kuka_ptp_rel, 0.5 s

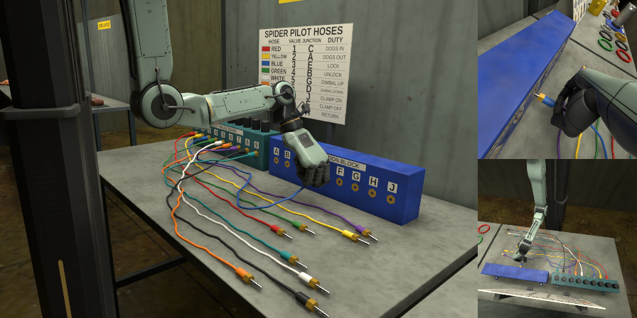R joints -17 -4 99 -24 -85 88, 499 57 51, 7 25 -96, 38 -90 -21, 0, tips 23 51 129, 25 68 130, 8 52 85, -13 49 75. Torso joints 813. Base. Camera 70 -822 415, 24 93 -29, 97 -25 0

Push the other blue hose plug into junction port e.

PTP_REL {A1 -0.34, A2 3.50, A3 -4.06, A4 -0.08, A5 0.25, A6 0.48}
SET_thumb({thumb_x -0.4, thumb_y 1.2, thumb_z -0.4})
SET_middle({middle_x 0.0, middle_y -0.3, middle_z -6.7})
SET_ring({ring_x 0.0, ring_y 1.4, ring_z -4.7})
SET_base({forward -0.4, left 0.0, turn_left -0.03})
